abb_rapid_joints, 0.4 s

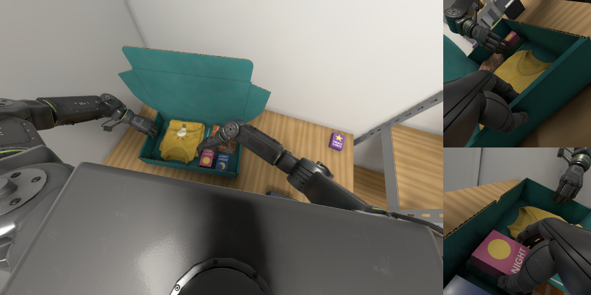R joints 34 8 -68 76 74 -62 -38, 340 120 847, -34 5 -94, -2 100 6, 50, tips 13 8 105, 18 71 105, 3 71 105, -10 71 102, -23 70 91. L joints 66 69 -110 72 -36 58 58, 388 408 865, 0 -4 -100, 4 100 -4, 5, tips 13 -32 103, 18 -49 105, 4 -49 104, -11 -48 102, -23 -47 92. Torso joints 844. Base. Camera 112 13 1490, 40 7 -91, 18 -98 0
T_ROB_R: MoveAbsJ [34.1,7.9,-67.8,76.1,74.5,-61.9,-37.8], vmax, fine, tool0;
T_ROB_R: g_MoveTo 49.7;
T_ROB_R: Set_thumb [12.7,8.4,104.5];
T_ROB_R: Set_index [17.6,70.8,105.5];
T_ROB_R: Set_middle [3.5,70.6,105.2];
T_ROB_R: Set_ring [-10.0,70.6,102.3];
T_ROB_R: Set_little [-22.6,69.7,91.5];
T_ROB_L: MoveAbsJ [65.6,69.1,-110.4,71.6,-35.8,57.7,58.5], vmax, fine, tool0;
T_ROB_L: g_MoveTo 5.1;
T_ROB_L: Set_thumb [13.0,-31.5,103.5];
T_ROB_L: Set_index [17.7,-49.3,105.3];
T_ROB_L: Set_middle [3.6,-49.2,103.7];
T_ROB_L: Set_ring [-11.0,-48.4,102.4];
T_ROB_L: Set_little [-23.3,-47.4,91.7];
Set_torso [843.9];
Set_base [0.0,0.0,0.0];

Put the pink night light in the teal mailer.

T_ROB_R: MoveAbsJ [34.1,7.8,-67.8,76.0,74.8,-62.3,-37.7], vmax, fine, tool0;
T_ROB_R: g_MoveTo 51.3;
T_ROB_R: Set_thumb [12.9,7.0,104.6];
T_ROB_R: Set_index [17.6,72.0,105.5];
T_ROB_R: Set_middle [3.5,71.7,105.2];
T_ROB_R: Set_ring [-10.0,72.1,102.3];
T_ROB_R: Set_little [-22.6,70.6,91.5];
T_ROB_L: MoveAbsJ [65.6,69.2,-110.4,71.8,-35.7,57.7,58.5], vmax, fine, tool0;
T_ROB_L: g_MoveTo 0.0;
T_ROB_L: Set_thumb [13.3,-44.7,98.4];
T_ROB_L: Set_index [17.3,-42.3,102.9];
T_ROB_L: Set_middle [3.7,-45.4,101.9];
T_ROB_L: Set_ring [-10.6,-46.0,101.5];
T_ROB_L: Set_little [-23.1,-45.9,91.6];
